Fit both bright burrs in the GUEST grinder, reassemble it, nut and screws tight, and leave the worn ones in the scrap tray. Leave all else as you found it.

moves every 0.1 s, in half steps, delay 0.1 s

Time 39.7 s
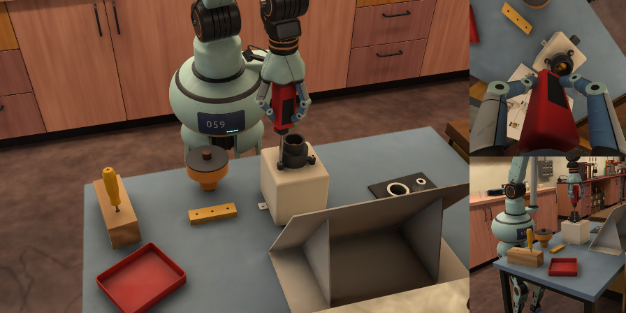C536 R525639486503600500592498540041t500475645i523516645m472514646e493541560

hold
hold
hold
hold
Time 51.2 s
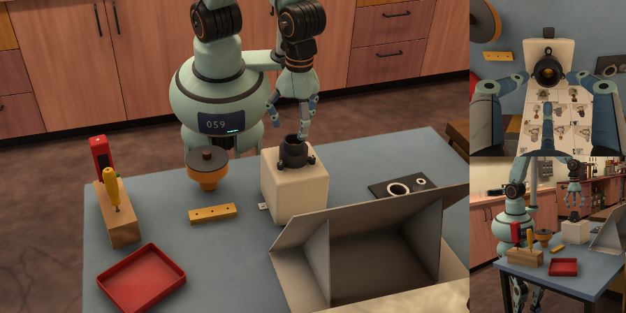C536 R533654493499600500596501472067t500458646i536521646m464521646e497543557

hold
hold
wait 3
R500512500
R499526502
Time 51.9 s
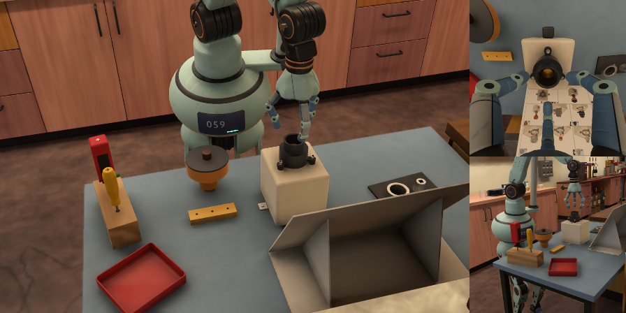C536 R533654493500600500596500472067t500458646i536521646m464521646e497543556

R499538502
R499542502
R500534500
R500524500
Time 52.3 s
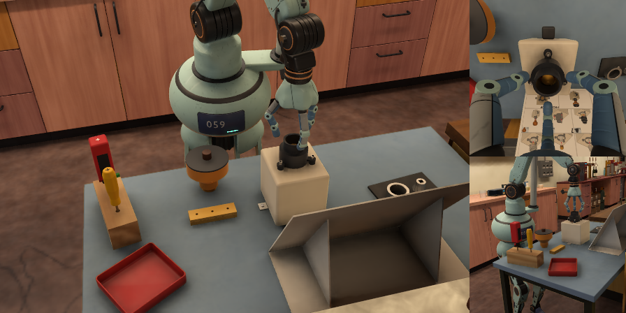C536 R533662494500600500596500472067t500458646i536521646m464521646e499545553

R500512500
hold
hold
Rt500505500i496497500m504498500
hold
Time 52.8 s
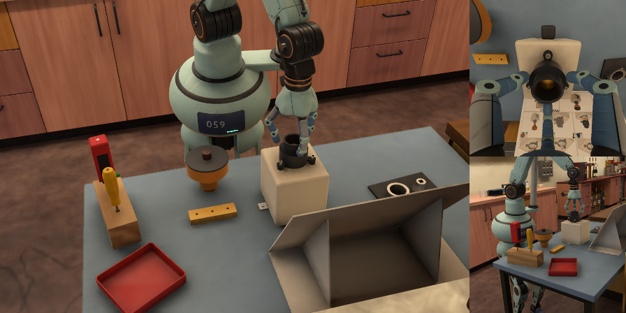C536 R533664494500600500596500472066t500459646i535521646m465521646e499546552

Rm504498500
Rt500505500i496498500m504498500
Rt500505500i496498500m504498500
Ri496498500m504498500
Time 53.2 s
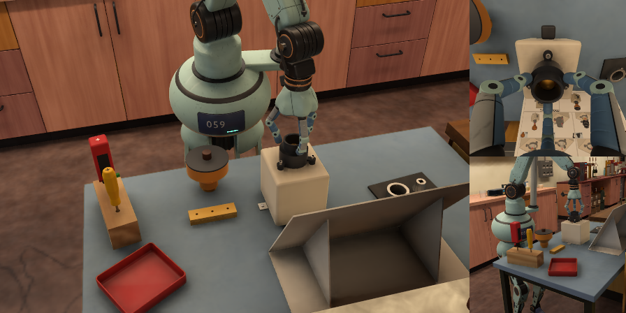C536 R533664494500600500596500472054t500465646i531518646m470518646e499546552

Rt500505500i496498500m504498500
Rt500505500i496498500m503498500
Rt500499500i496498500m499500500
Rt500501500i499499500m501499500
Rt500508497i492495497m509494497
Rt500516495i484490493m518489493
